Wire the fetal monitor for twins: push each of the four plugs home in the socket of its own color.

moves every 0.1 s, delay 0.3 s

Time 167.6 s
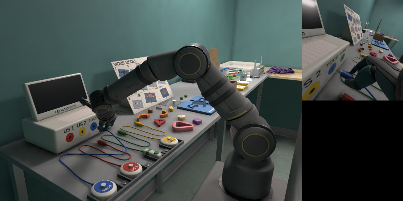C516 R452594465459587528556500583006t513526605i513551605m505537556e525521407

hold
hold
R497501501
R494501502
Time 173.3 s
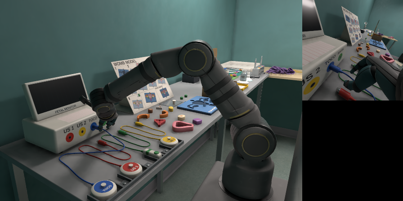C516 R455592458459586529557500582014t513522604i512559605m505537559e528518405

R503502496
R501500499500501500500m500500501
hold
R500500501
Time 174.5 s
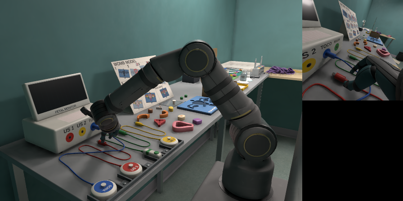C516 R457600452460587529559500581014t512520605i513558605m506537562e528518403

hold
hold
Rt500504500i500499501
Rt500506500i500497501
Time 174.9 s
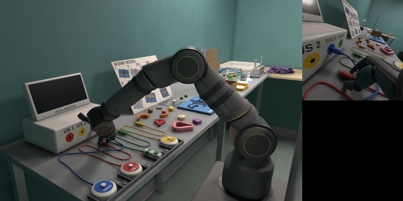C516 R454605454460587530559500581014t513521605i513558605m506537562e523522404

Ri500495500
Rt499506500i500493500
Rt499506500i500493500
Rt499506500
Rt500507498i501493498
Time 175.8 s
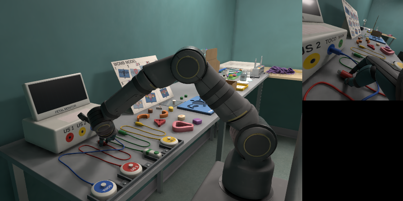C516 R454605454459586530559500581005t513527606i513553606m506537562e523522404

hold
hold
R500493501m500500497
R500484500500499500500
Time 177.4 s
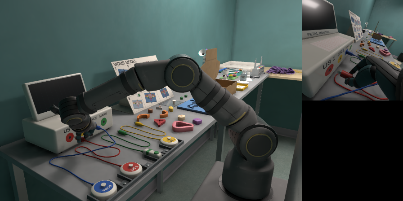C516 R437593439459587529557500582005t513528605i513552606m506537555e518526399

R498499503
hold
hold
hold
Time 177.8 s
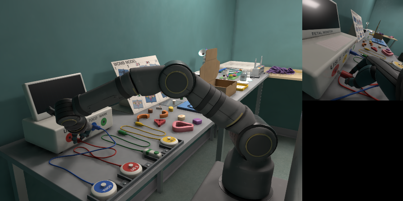C516 R434595441459587529557500582005t513528605i513552606m506537555e515531400

R498499502
R496499503
R495499504
R495499504
R497499503
R498499502
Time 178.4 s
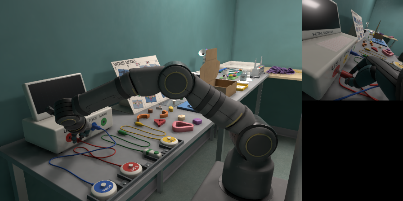C516 R433594441459586529557500582005t513528605i513552606m506537555e514531400

Rt502510497i502489497
Rt502511497i502488496
Rt502513497i502486496m500500499
Rt502514496i502485495
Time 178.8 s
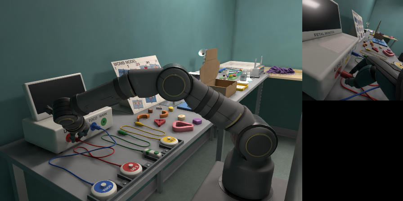C516 R432594442459587529557500582004t512528605i513552606m506537555e513533400

Rt503515495i503484495m500500498
R499500501t503519493i504480492m500500499
R498500501t505530486i506470485
R497500501t506536480i507462477
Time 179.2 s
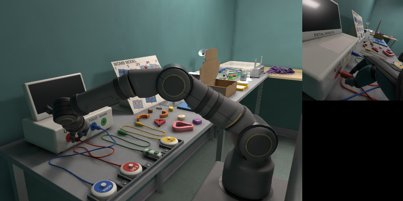C516 R432594442459587529557500582004t512528605i513552606m506537554e513533400

R495500501i505462477
R495500501
R495500502i508463478
R495500503
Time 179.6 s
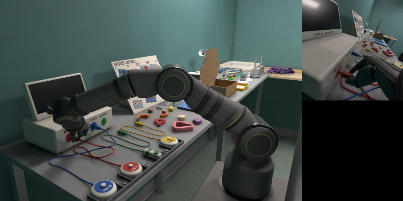C516 R432594442459587529557500582002t512530605i514552606m506537553e513533400

hold
R497500502
hold
hold
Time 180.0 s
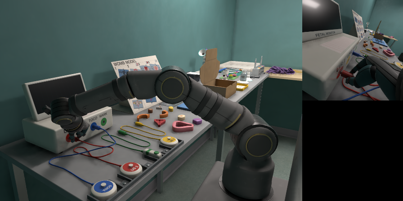C516 R431594443459587529557500582002t512530605i513552606m506537553e512534401

R495500502
R494500502
R493500503
R492500503
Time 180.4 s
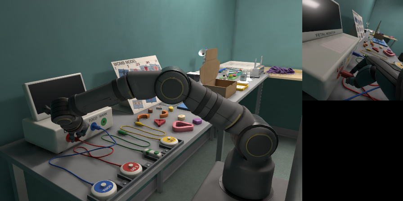C516 R431594443459587529557500582002t511530605i513552606m506537553e512535401

R492501503
R491501503
Rt511534481m500500499
R492501503
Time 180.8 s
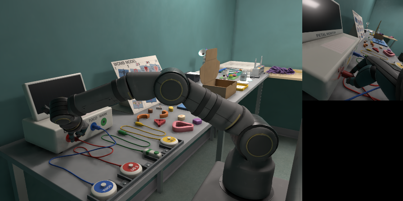C516 R430594443459587529557500582002t510531604i513553606m506537553e511536401

Rt509534481
hold
hold
hold
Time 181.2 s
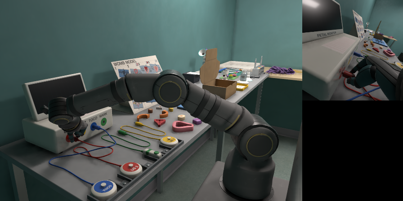C516 R429594443459587529557500582001t509532604i513553607m506537553e511537401

R497500501t508532483i508463480
R499500500t507530484i507465481
R500500500t507529485i507465482
R501500499t507529486i507466483
R501500499t506528486i506467483
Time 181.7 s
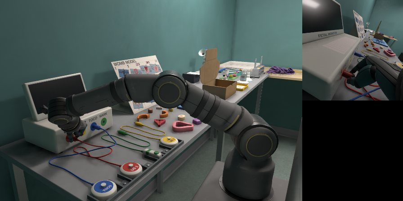C516 R429594443459587529557500582001t509532604i512553607m506537552e510538401

hold
Rt505528487i506468484
Rt505527487
hold
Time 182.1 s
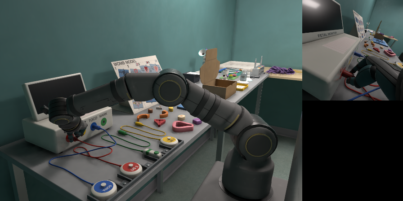C516 R429594443459586529557500582002t510531604i513553607m506537552e511536401

Rt503521491i504475490
Rt501507498i501491498
R499500500t500499500i500501500
R499499501t500499500i500501500
R500498500t500498500i500501500
R504491499t500497500i500501499e505493503
R509484496t501494500i500503499m500500502
R518475497t501492500i500504498m500499505
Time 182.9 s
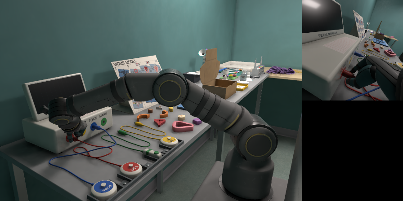C516 R429594443459586529557500582005t510530604i513557607m506537552e511536401

R526473500t502493500i500502499m500499507
R538479512500501500500i500500499m500499506
R547489525m499500505
R553497533t501500500i500499500
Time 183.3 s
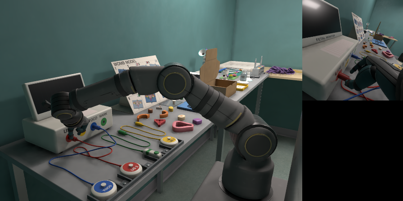C516 R432589442458586529556500583012t511523604i513560606m506537556e514532401

R554499536499501499500i500499500
R555499535
R554500536
R554501536500501500500
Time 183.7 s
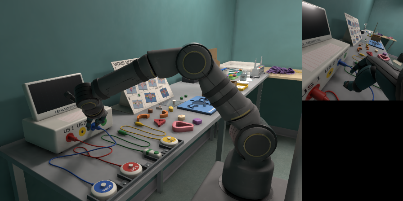C516 R449585450458586529557500582015t512520604i513559605m505536561e526519402

R551504536
R542513536500502500500
R530523534
R513526526
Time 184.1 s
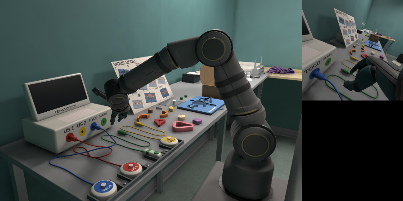C516 R468585462459586529558500582014t513521604i513559605m505536562e539511404

R502522516
R497513507
hold
R499501501
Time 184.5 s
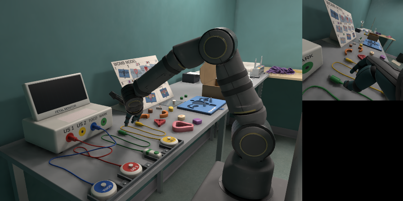C516 R478592473459587529559500581014t513521604i513559605m505536562e542510406

hold
hold
R495506503
R491513506
R487520509500499500500
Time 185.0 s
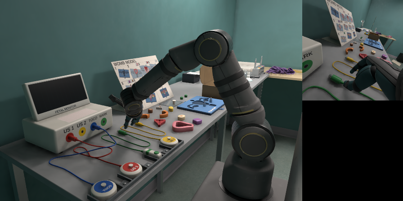C516 R477594474459587529559500581014t513521604i513559605m505536562e539511407

R487522509
R489519508
R492515506
R495509504
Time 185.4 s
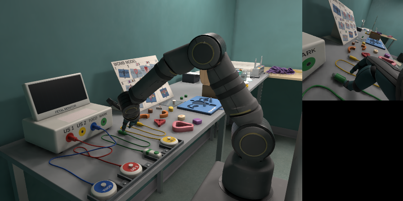C516 R474599476459587529558500581014t513521604i513559605m505536562e536514408

hold
hold
Rt500503500i500498500
Rt500505500i500496500
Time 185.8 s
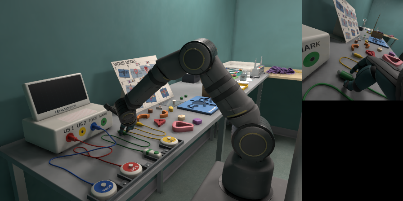C516 R471604478459587529558500581014t513521604i513559605m505536562e531517410

Ri500496500
Rt500504500i500496500
Rt500504500i500496500m500500501
Rt500504500i500496500
Rt499500500
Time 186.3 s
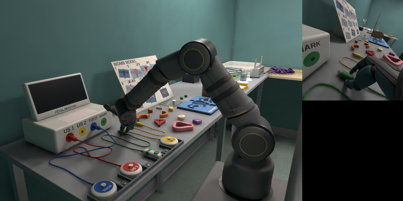C516 R471604478459587529558500581009t513525604i513556605m505536562e530517410

Rt500504499i500496499
Rt501508497i501492497m500500498
Rt501513496i502489496m500500497
Rt501512496
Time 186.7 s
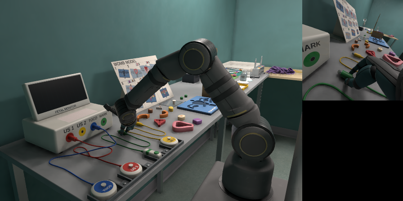C516 R471604478459587529558500581006t513527605i513553606m505536562e530517410

Ri502489496m500500497
hold
Ri501489497m500500497
hold
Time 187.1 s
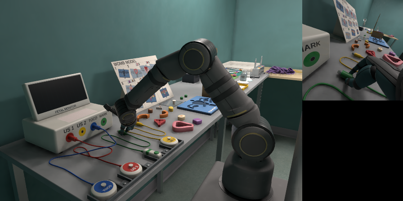C516 R471604478459587529558500581004t513528604i513552605m505536560e530517410

hold
R500492501m500500497
R499484500500499500500
R492475498500498500500
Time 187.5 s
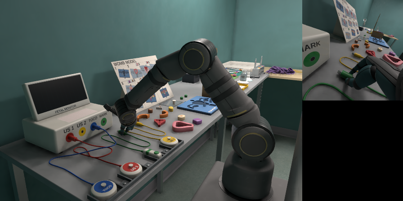C516 R471604478459587529558500581004t513528604i513552605m505536557e530517410

R484473496
R476479498500498500500i502489496m500501499
R473488501
R476496505
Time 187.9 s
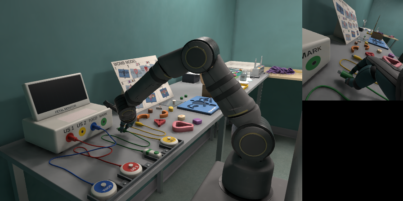C516 R470600478459587529557500582004t513528604i513552605m505536554e532516410

R482499507
R489499506
R494499504
hold
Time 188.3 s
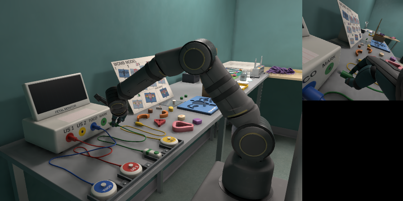C516 R461594477459587528556500583004t513528604i513552605m505537553e530518411

hold
hold
R498500502
R495499503
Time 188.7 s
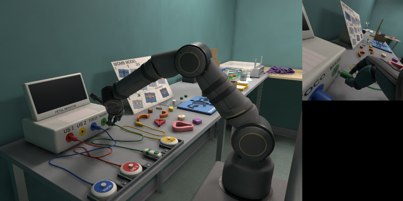C516 R458594479458587528556500583004t513528604i513552605m505537553e528520412

R494499504
R494499504
hold
R498499502
hold
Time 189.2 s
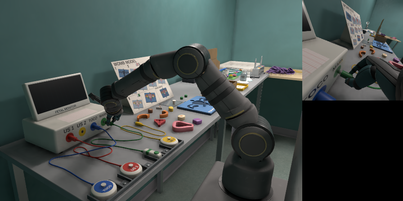C516 R457594480459587528556500583004t513528604i513552605m505537553e527521412

R499500501
hold
hold
hold
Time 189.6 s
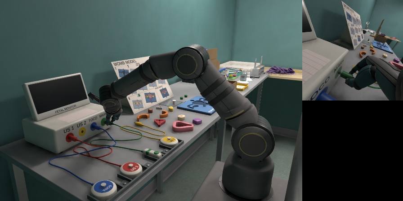C516 R456594480458587528556500583004t512528604i513552605m505537553e526521412

R498500501t503515495i502486495
R497500500t505525489i505476489
R496501501t506532483i506469483
R496500501t506532483i507469482
R495500502i507468482
R495500503
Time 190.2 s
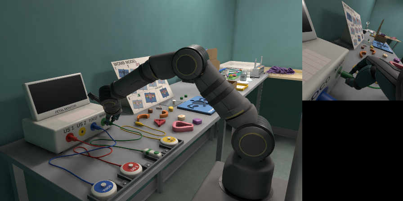C516 R456594480459587528556500583003t512529604i513552605m505537553e526522413

hold
R497500502
hold
hold
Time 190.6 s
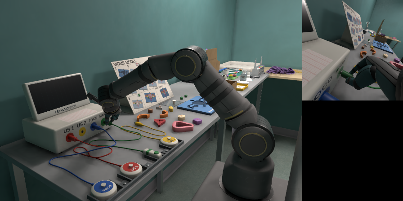C516 R455594481459587528556500583002t512530604i513552605m505537553e525522413

R495500501
R494500502
R493500502
R492500503
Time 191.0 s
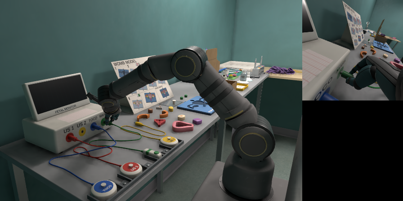C516 R455594481459587528556500583002t512530604i513552605m505537553e525523413

R492500503e498504505
R491501503
R491501502
Rt509530484
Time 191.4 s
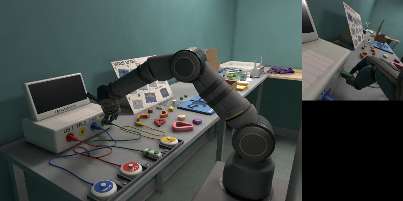C516 R454594481459587528557500582002t510530603i513552605m505537553e524523413

hold
hold
hold
R494501501
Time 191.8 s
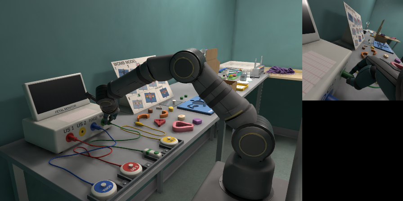C516 R453594482459587528557500582002t510530603i513552605m505537553e524524414

hold
R493501502
hold
Rt510531483
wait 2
R496501501t510528485i506470484
R498501500t510527487i506472486
R500501499t510526488i506473487
R501500499t509525488
R501500499i505474488
Rt507525488
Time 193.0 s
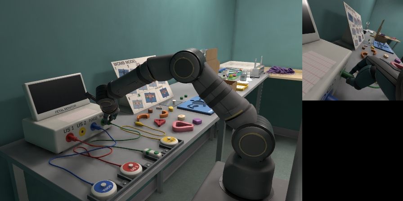C516 R453594482459587528557500582002t511530603i513552605m505537553e524524414

Ri505475488
Rt507524489
hold
Rt505518493i503480492
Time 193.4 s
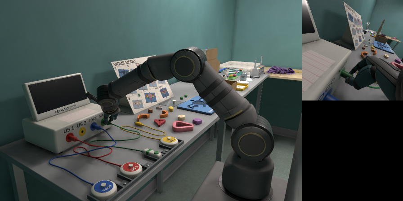C516 R454594481458587528556500583002t513530604i513552605m505537553e525523414

Rt502506498i501493498
R499500501t500499500i500501500
R499499500i500501500
R500498500t500499500i500501500
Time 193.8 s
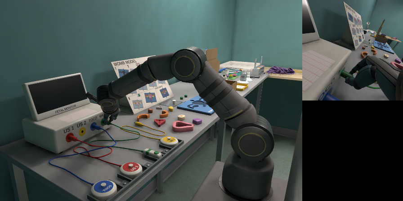C516 R454594481458587528556500583003t513529604i513552605m505537553e525523414

R504492498t500498500i500502500
R508485497t500493500i501504500m500500501
R517477496i501505500m500499504
R526474498i500502500m500500505
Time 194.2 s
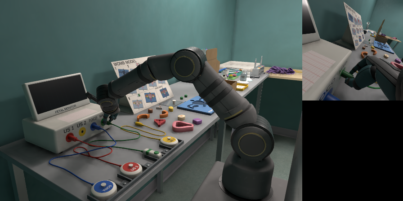C516 R453594481458587528556500583006t513528604i513555605m505537553e525523414

R539480507500501500500m500500505
R549490516m500500505
R555498523m500500502
R557500525m500500502
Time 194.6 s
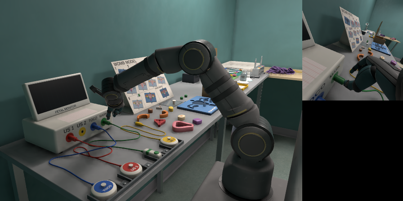C516 R460586480458586528556500583014t513521604i513559605m505537557e530518412

R557501526500501499500m500500502
R554504526
R544514527
R531523526500501500500
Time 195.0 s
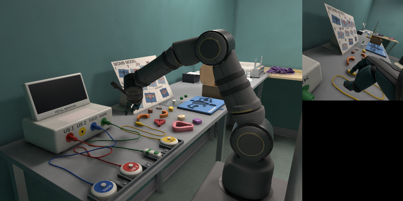C516 R479585487458586528557500582014t513521604i513559605m505537561e541511410

R514526520
R502522513
R497513506
hold
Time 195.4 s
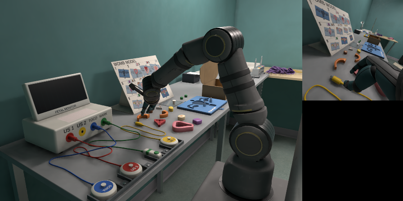C516 R494590496459587529557500582014t513521604i513559605m505537562e546509411

hold
hold
hold
hold
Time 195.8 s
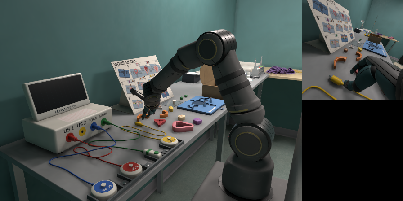C516 R494595499459587529558500582014t513521604i513559605m505537562e543512414

R499500500
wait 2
R496506502
R492513504
R488519506
R487521507
R489519507
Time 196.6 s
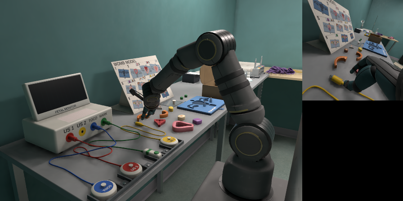C516 R493595499459586529558500582014t513521604i513559605m505537562e542512414

R492516506
R496509504
hold
hold
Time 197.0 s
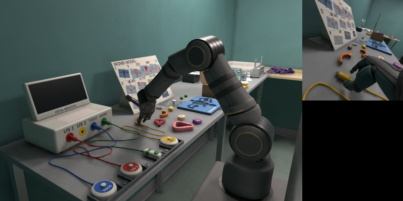C516 R488603501459587529558500582014t513521604i513559605m505537562e536516417

R500500500t500501501i500497500
Rt500503501i500495500
Rt500504500i500495500
Rt500505500i500495500
Rt499505500i500495500
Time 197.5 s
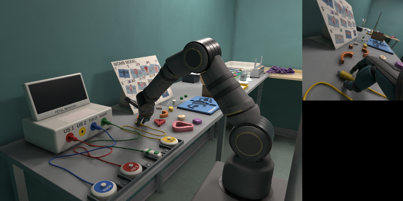C516 R488604502459587529558500582014t513521604i513558605m505537562e534518418

Rt499504500i500494500
Rt500502499i500497499
Rt501507498i501493498m500500499
Rt501511496i502489496m500500497
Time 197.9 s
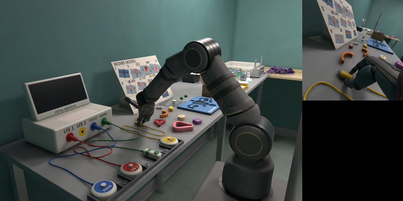C516 R488604502459587529558500582007t513525605i513553606m505537562e534518418

Rt501513496i502488496
Rt501513496i502487496m500500497
Rm500500497
hold
